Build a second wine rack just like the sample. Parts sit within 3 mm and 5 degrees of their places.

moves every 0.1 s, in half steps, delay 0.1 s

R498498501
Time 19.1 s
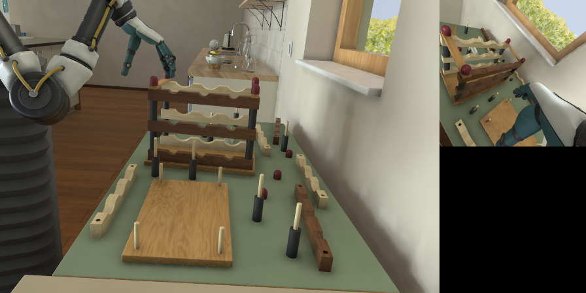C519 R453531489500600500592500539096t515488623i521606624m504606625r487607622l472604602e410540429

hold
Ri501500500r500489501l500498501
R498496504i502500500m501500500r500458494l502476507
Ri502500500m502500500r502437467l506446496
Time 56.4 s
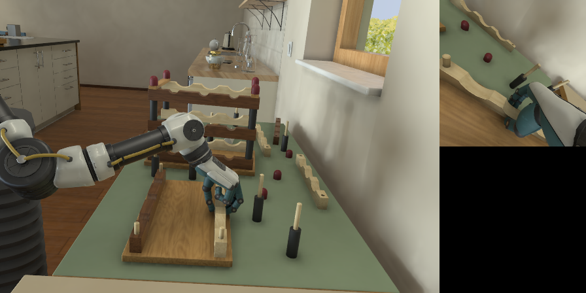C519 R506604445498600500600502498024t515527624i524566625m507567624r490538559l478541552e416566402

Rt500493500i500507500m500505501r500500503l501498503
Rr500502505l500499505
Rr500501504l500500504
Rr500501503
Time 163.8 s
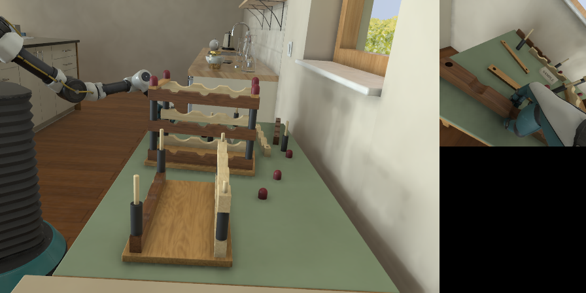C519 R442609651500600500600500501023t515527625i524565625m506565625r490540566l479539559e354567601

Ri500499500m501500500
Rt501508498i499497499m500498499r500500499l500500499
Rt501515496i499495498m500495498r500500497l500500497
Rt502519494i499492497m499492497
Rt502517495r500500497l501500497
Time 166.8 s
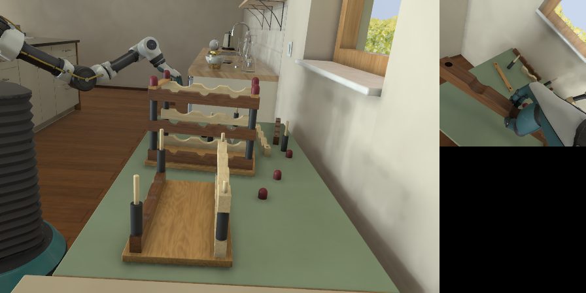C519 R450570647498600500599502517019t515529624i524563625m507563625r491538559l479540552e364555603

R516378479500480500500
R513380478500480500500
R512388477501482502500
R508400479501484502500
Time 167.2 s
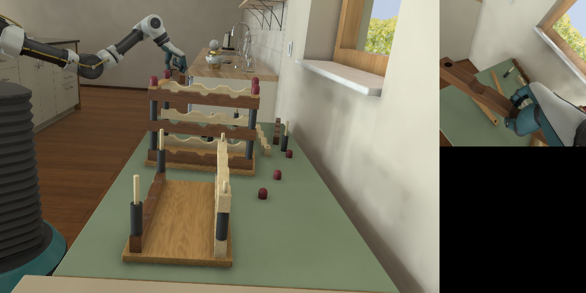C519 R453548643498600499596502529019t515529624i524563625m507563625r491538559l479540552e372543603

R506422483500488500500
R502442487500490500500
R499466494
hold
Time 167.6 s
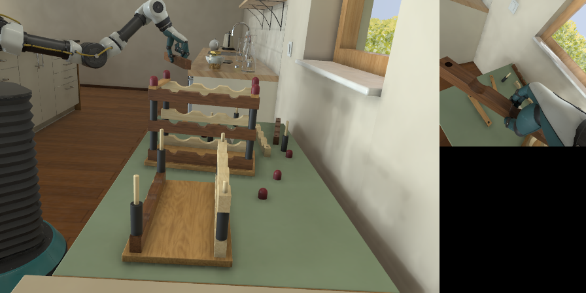C519 R455535640497600499593503537019t515529624i524563625m507563625r491538559l479540552e376532602

hold
hold
B500499497
B500496490
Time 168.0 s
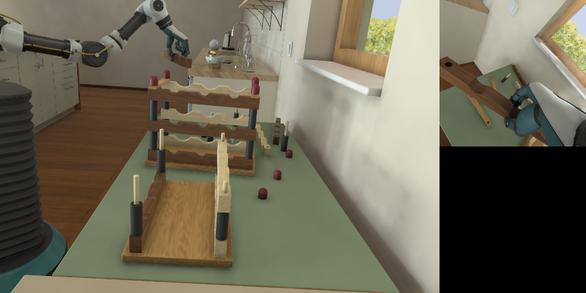C519 R455534640497600499593503537019t515529624i524563625m507564625r491538559l479540552e377531602

B501492478
B501487466
B501483455
B500479446
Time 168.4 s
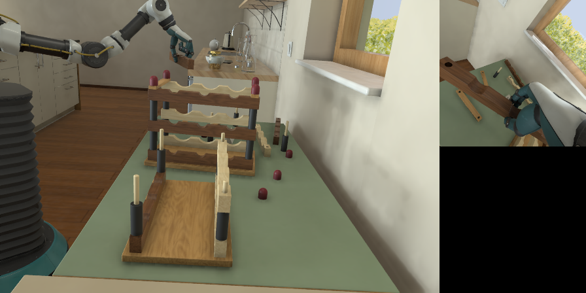C519 R462534623497600499595503530019t515529624i524563625m507563625r491538559l479540552e380531593

B500476438
B501474431
B501472425
B500471422
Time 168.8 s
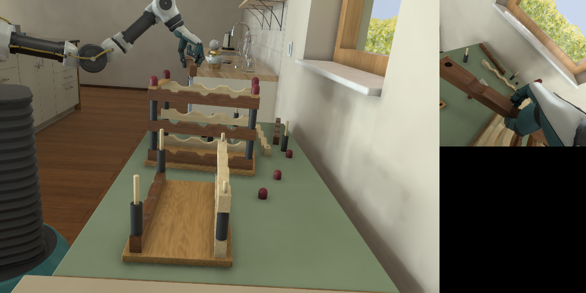C519 R475534578497600500599503511019t515529624i524563625m507563625r491538559l479540552e388531566

B500470420
B500470420
B500471424
B500472428
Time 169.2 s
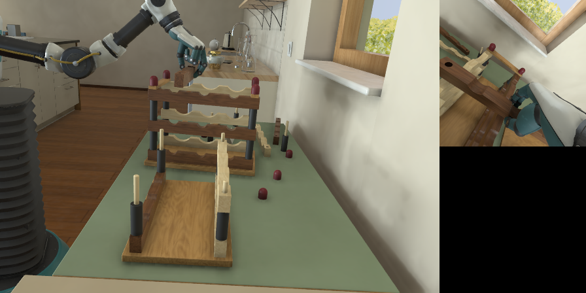C519 R478534521497600501599503488019t515529624i524563625m507564625r491538559l479540552e391531530

B501475433
B501478440
B500481448
B500484459
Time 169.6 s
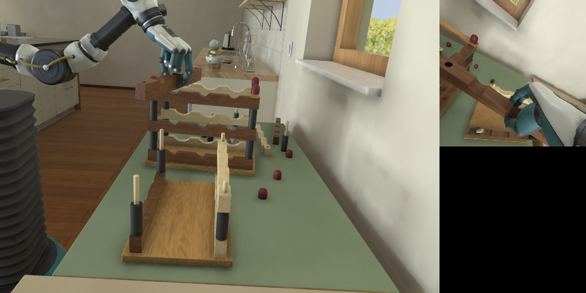C519 R471534476497600501595503469019t515529624i524563625m507563625r491538559l479540552e387531500

B501488470
B501493482
B500498493
hold
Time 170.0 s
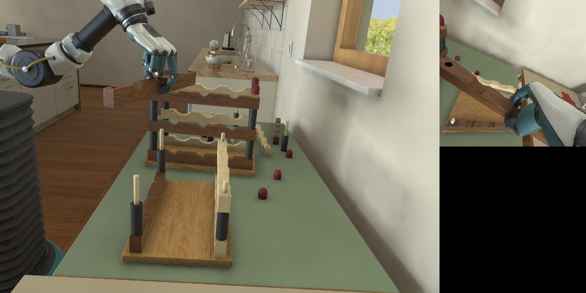C519 R465534457497600502592503461019t515529624i524563625m507564625r491538559l479540552e383531485

hold
hold
hold
hold
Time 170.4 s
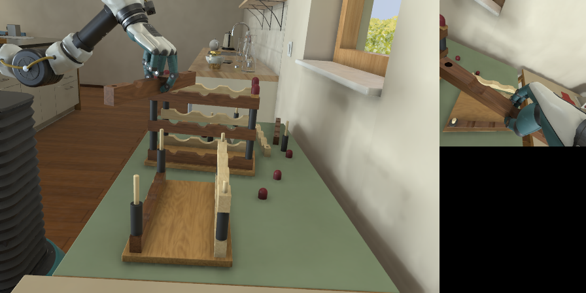C519 R465534458497600501592503462019t515529624i524563625m507563625r491538559l479540552e383531485

hold
hold
R497498502
R496512493500492500500
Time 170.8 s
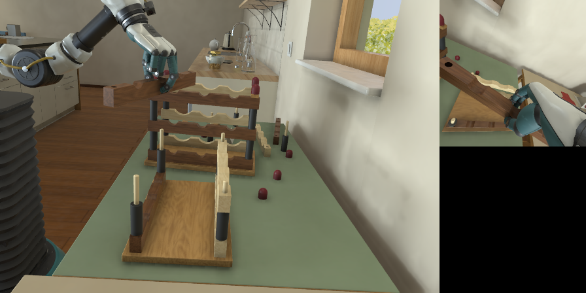C519 R465534458497600501592503461019t515529624i524563625m507563625r491538559l479540552e383531485

R497528483499484498500
R496546470499474498500
R495558464499466498500
R491562461499462498500
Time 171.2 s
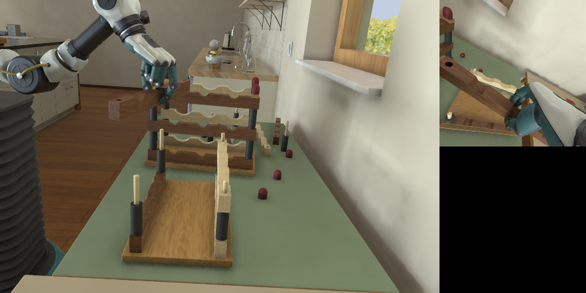C519 R465541454498600500596502473019t515529624i524563625m507564625r491538559l479540552e381535482

R491558466500464496500
R491548473500470496500
R492538479501478497500
R495524487499486498500
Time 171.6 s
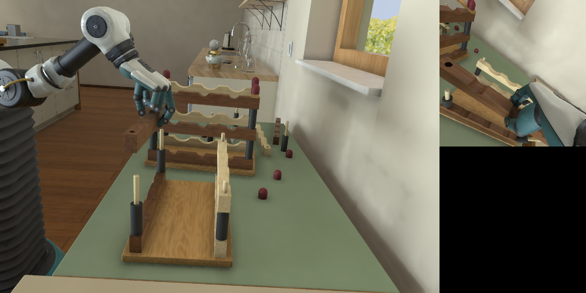C519 R464553447500600500600500495019t515529624i524563625m507564625r491538559l479540552e376543472

R494514494500492500500
hold
hold
hold
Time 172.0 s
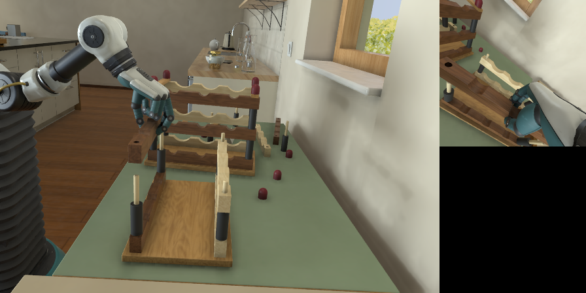C519 R464556445500600500600500501019t515529624i524563625m507564625r491538559l479540552e375545470

hold
hold
R498506501
R498518501
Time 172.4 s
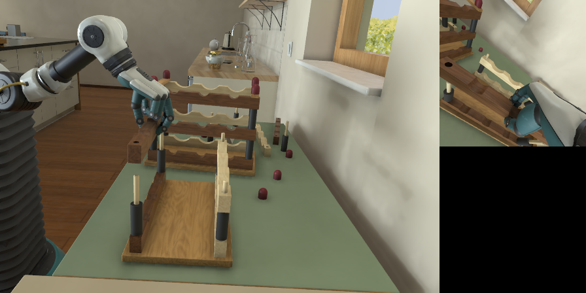C519 R464556445500600500600500500019t515529624i524563625m507564625r491538559l479540552e375545470

R498528501
R498526501499502498500
R497518502
R497510502
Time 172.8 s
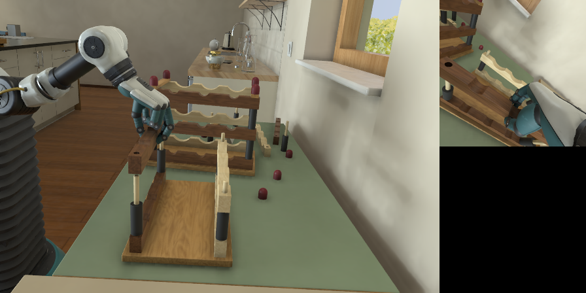C519 R464562445500600500600500500019t515529624i524563625m507564625r491538559l479540552e373548470

R497506502
R497508502
R497508502
R499506503
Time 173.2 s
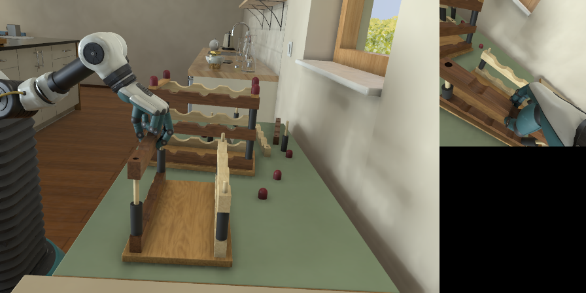C519 R464564445500600500600500500019t515529624i524563625m507564625r491538559l479540552e372550469

hold
hold
R497494502
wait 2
R497504502
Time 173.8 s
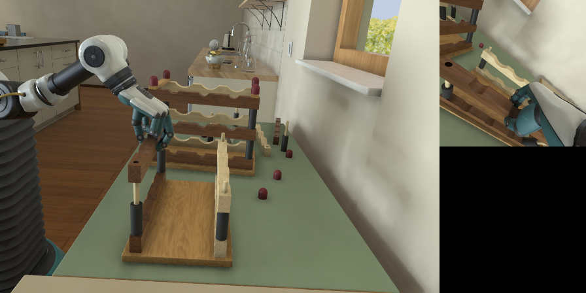C519 R464566445500600500600500500019t515529624i524563625m507564625r491538559l479540552e372550470

R497516502
R497532502499500503500
R498540501
R499542503
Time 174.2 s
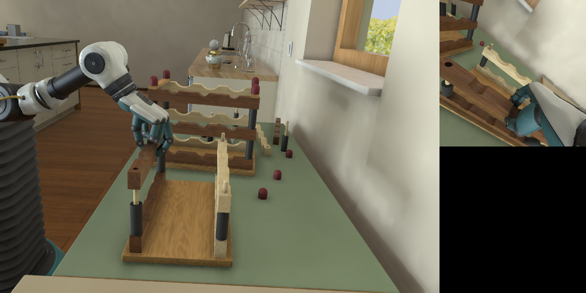C519 R464570445499600499600501500019t515529624i524563625m507564625r491538559l479540552e371552470

R498538504
R497526502
R497516502
R498504501
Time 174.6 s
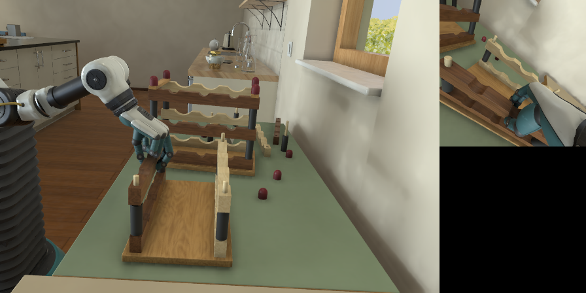C519 R464578445499600499600501500019t515529624i524563625m507564625r491538559l479540552e370555470

R498500501
R497498502
hold
hold
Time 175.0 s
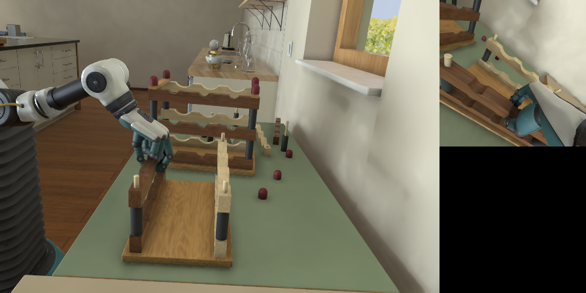C519 R464579445499600499600501500019t515529624i524563625m507563625r491538559l479540552e369556470

hold
R498498501t501509498i499495499m500496499
Rt499500500i500500501m500499500
Rt500498500i500502500m500502500
Rt500496500i500504500m500504500
Rt500491500i500510499m500510500r500500502l500500502
Rl500499503
Rt500496500i500505500m500505500r500501505
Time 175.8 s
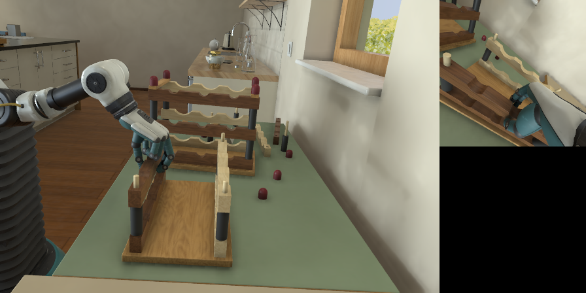C519 R464579445499600499600501500029t515524625i524568626m507569626r491538559l479540552e369556470

Ri500501500r500501503l500499505
hold
Rr500501501
Rl500500502
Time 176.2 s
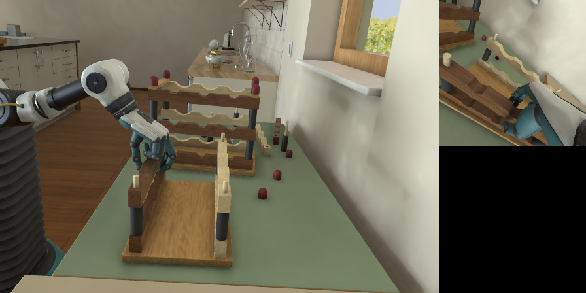C519 R464579445499600499600501500039t515520625i524573625m507574626r491538563l479539558e369556470

Rr500501501
R497492502r499501501
R497486502r499501501
R497474502r500501501
R498462501r500500501
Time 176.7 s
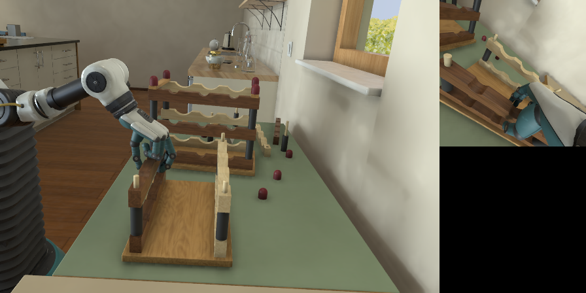C519 R464578445499600499600501500039t515520625i524573625m507574626r490540565l478539560e369556470

R503438505499498498500r500500501
R510410513
R517388520500496500500
R523380526501494502500
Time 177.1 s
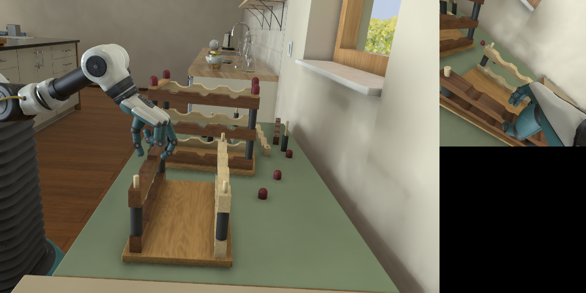C519 R465568446500600499600500500039t515520625i524573625m507574626r490540566l478539560e372551470

R523378531501494502500
R521376532500494500500
R518382531500494500500
R516392530
